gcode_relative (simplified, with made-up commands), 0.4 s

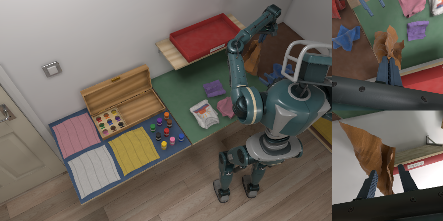R 400 -84 230, 84 54 -3, -54 84 -1, 44. L 513 -42 438, 3 0 -100, 23 97 1, 2. Base. Camera -598 735 1570, 53 -10 -84, -17 -99 2

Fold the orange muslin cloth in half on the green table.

T2 G91 G1 X0.0 Y0.0 Z0.0 A0.0 B0.0 C0.0 S5.2
